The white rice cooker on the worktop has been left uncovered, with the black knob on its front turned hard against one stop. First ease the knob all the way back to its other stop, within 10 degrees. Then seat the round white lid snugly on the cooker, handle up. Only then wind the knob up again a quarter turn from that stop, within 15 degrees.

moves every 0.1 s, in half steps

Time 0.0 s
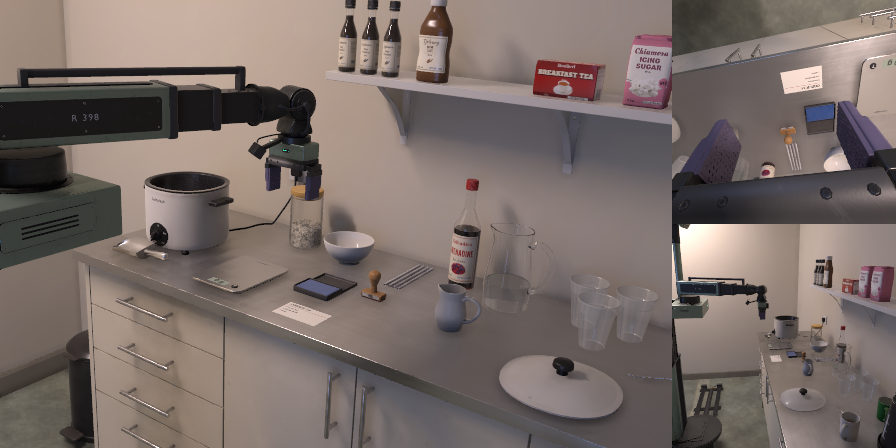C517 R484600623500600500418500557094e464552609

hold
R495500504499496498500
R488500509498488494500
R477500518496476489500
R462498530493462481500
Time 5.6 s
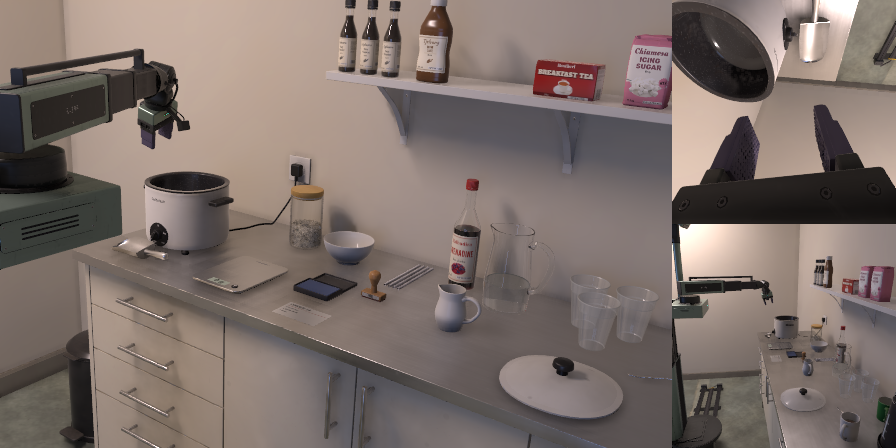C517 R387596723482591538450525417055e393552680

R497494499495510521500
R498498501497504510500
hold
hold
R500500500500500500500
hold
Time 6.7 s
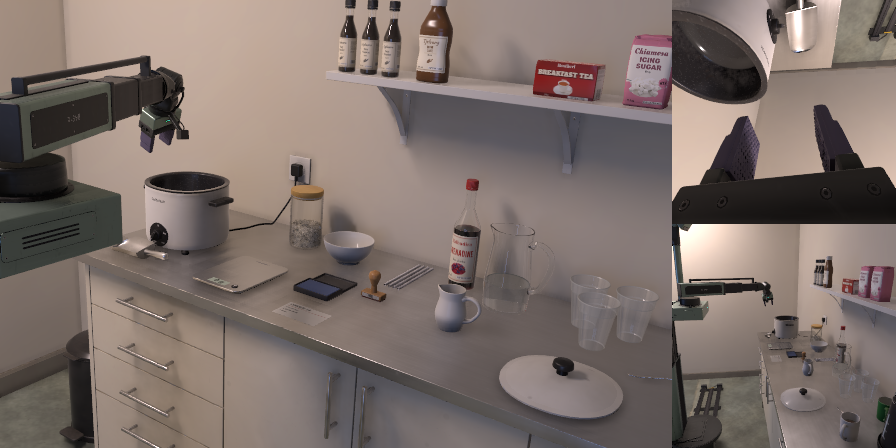C517 R387599723475590537444517419055e395555681

R500540500e500540500
R500548500e499542503
R500554500e498544505
R500554500e499544503
R500552500e501542502
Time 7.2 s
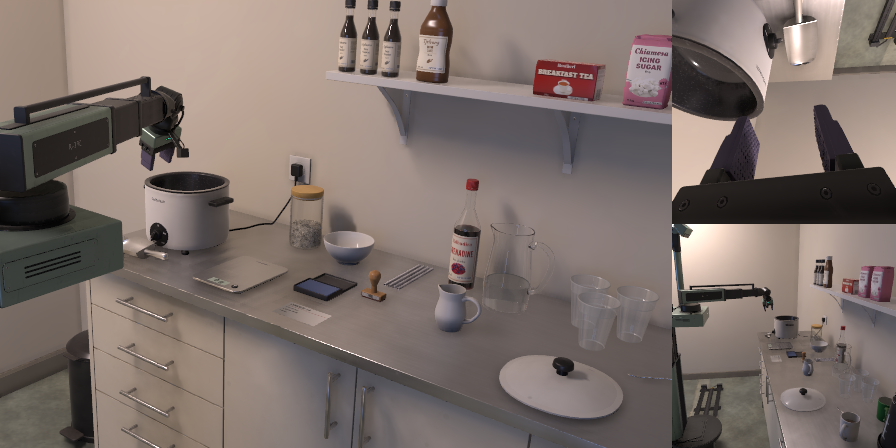C517 R387612723476590536444517419055e395567681

R500554500e501542502
R500554500e499542503
R500554500e500542500
R500552500e500544500
R500552500e500544500
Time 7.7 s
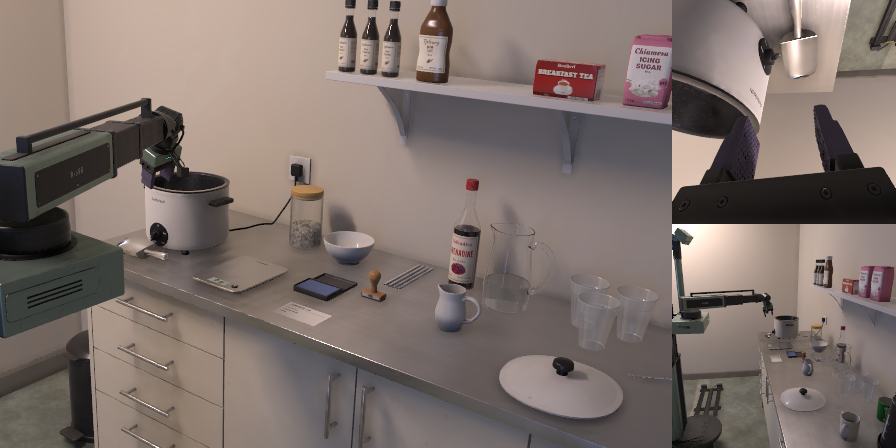C517 R387625723476590536444517419055e395580681

R500554500e500542500
R500554500e500544500
R500554500e500542500
R500554500e500544500
R500554500e500542500
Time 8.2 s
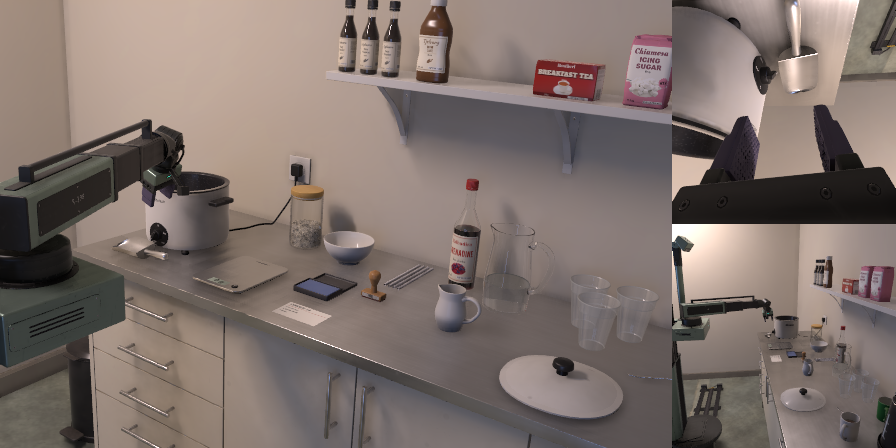C517 R387637723476590535444517419055e395592681

R500554500e500542500
R500554500e500542500
R500554500e500542500
R500554500e500542500
R500552500e500544500
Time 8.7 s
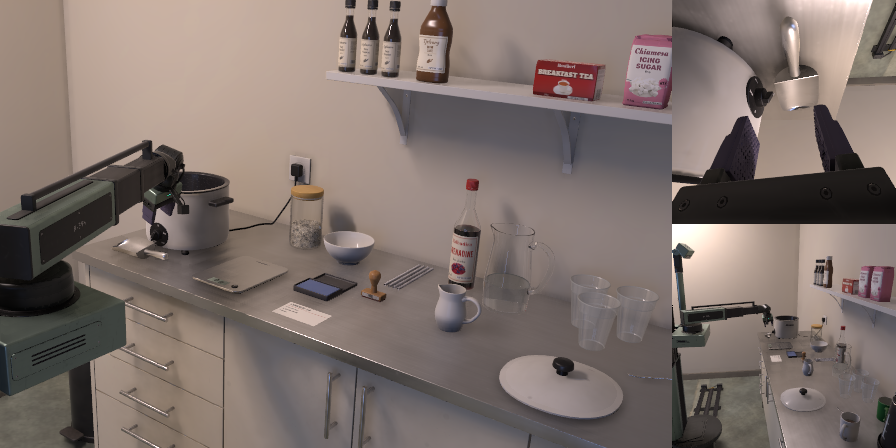C517 R387649723476590535444517419055e395605681

R500554500e500542500
R500552500e500542500
R500552500e500542500
R500554500e500542500
R500552500e500542500
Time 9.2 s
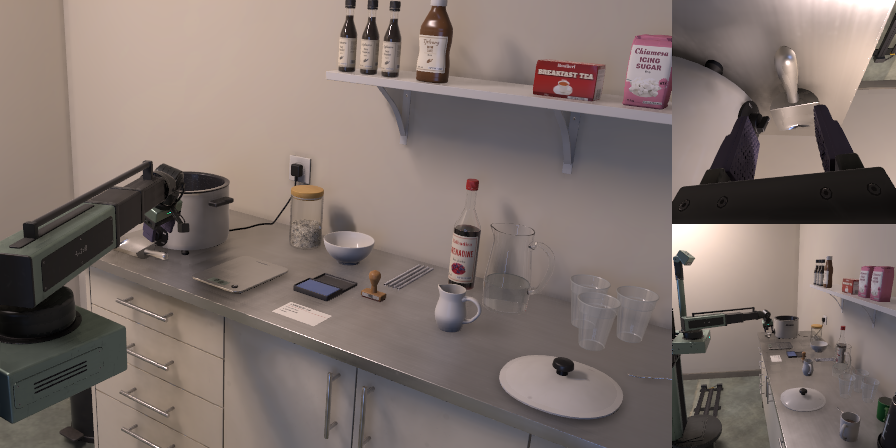C517 R387662723476590535444517419055e395617681

R500554500e500544500
R500552500e500544500
R500550500e500542500
R500546500e501542497
R500540500e503542497
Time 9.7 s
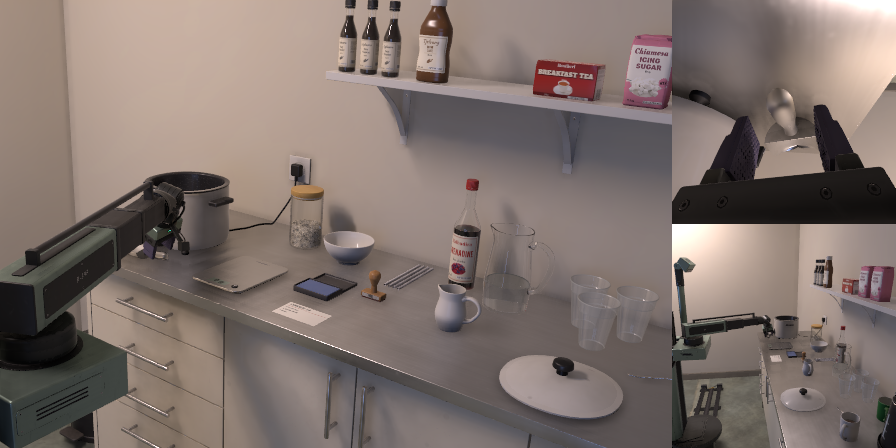C517 R387675723475590536444517419055e395630681

R500530500e501530497
R500518500e502518499
R500508500e502508499
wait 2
R500500500500500500461
hold
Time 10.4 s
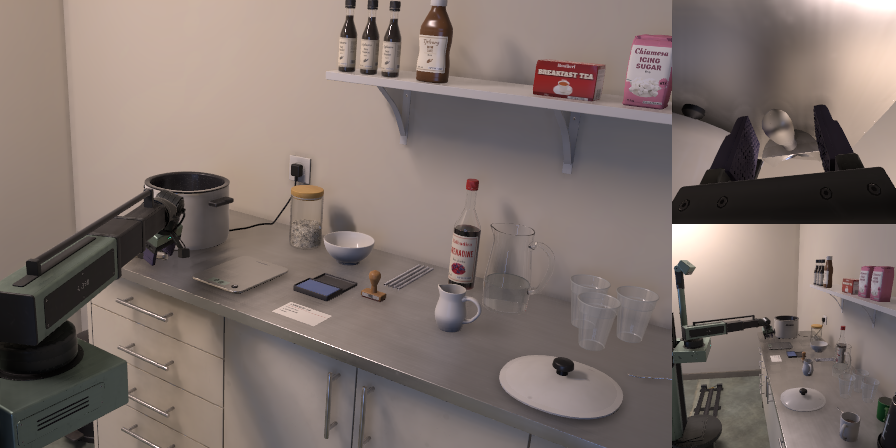C517 R387678723475590537444517419055e395634681

R500500500
hold
hold
hold
hold
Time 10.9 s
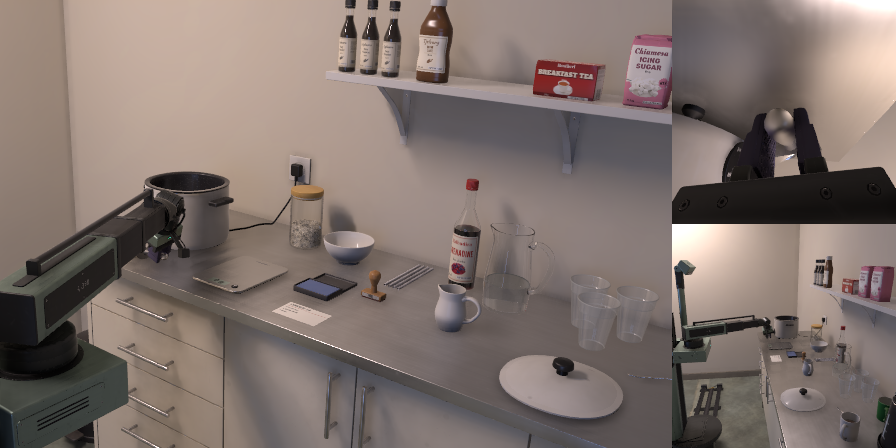C517 R387678723475590537444517419022e395634681

R499500496
R494500491
R489500483
R484500476
R481500473
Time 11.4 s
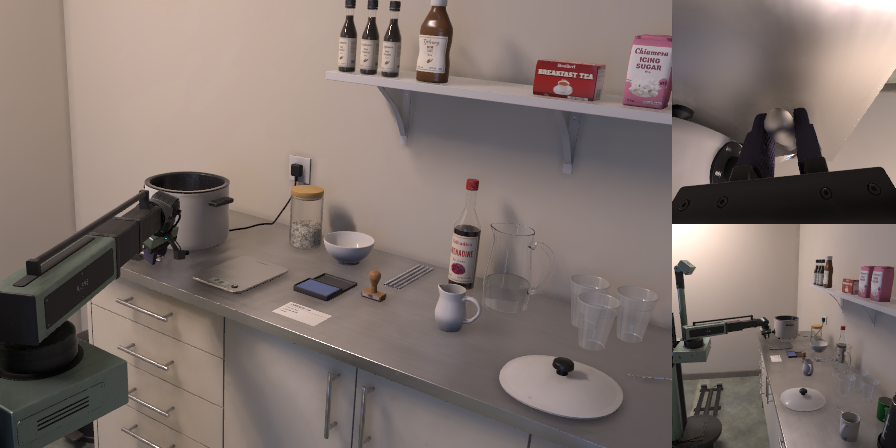C517 R385678720475590537444517419022e393634677

R482500475
R486500480
R490500487
hold
hold
hold
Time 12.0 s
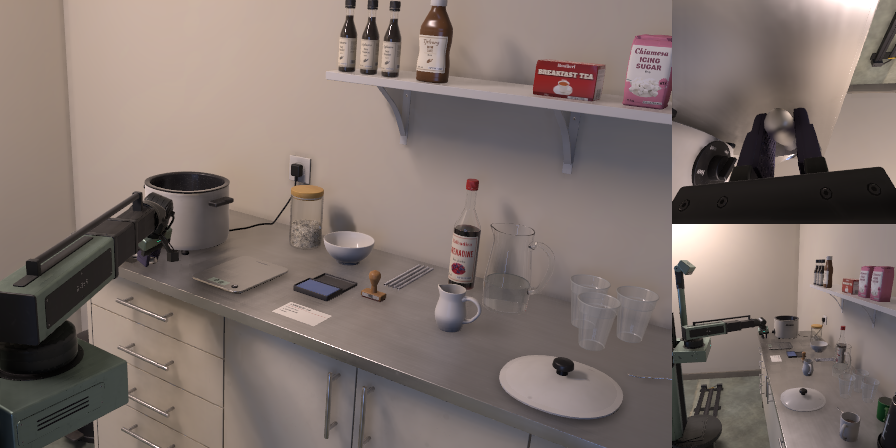C517 R381678715475590537444517419022e391634672

R500500500500500500533
hold
hold
hold
hold
hold
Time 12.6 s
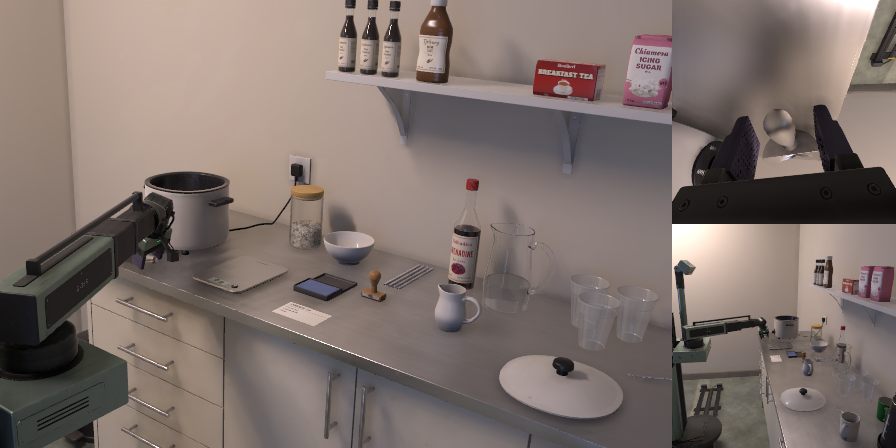C517 R381678715475590537444517419055e391634672

R500496500503500503500
R501490502509500507500
R499480503520500514500
R496464506532500522500
R495452509542496520500
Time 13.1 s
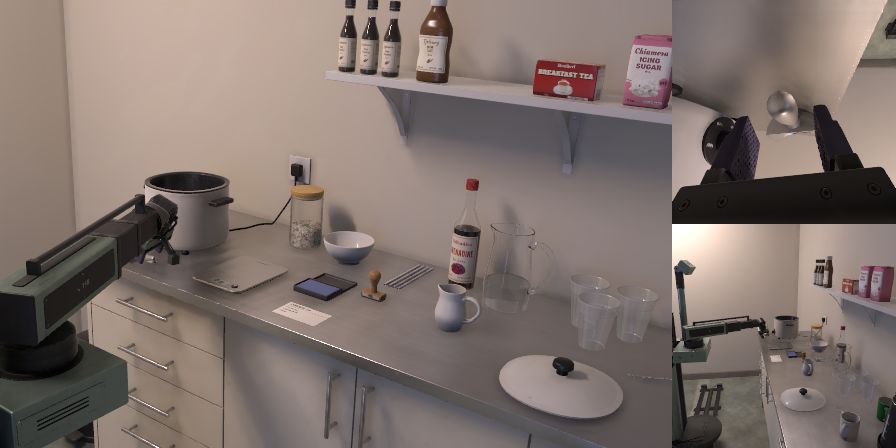C517 R381674716466580549442523422055e394634667

R494446511549492511500
R492448514551490497500
R494456517548490481500
R495464519544492470500
R494470517539492463500
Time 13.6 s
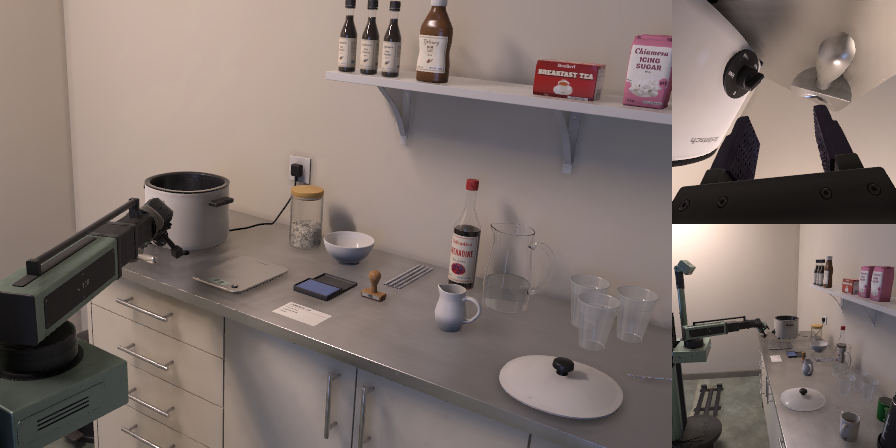C517 R379661721467554577456564437055e393634658

R494474517535494458500
R494478517531496453500
R493480516528498450500
R495482515523498450500
R495484515519500450500
